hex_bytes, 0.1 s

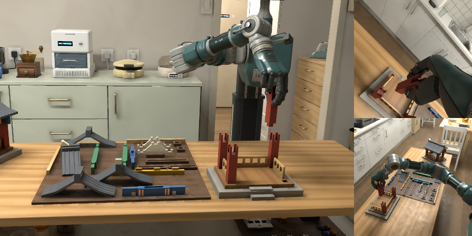R 287 227 1119, -1 100 1, 33 1 -94, 19, tips 14 28 124, 24 62 126, 6 63 125, -10 42 56, -22 42 51. Base. Camera 480, 1 25 97, 100 -3 0

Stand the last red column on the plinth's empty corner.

8168B1855802805854F37800800800800800800800800800800800800800800800800800800
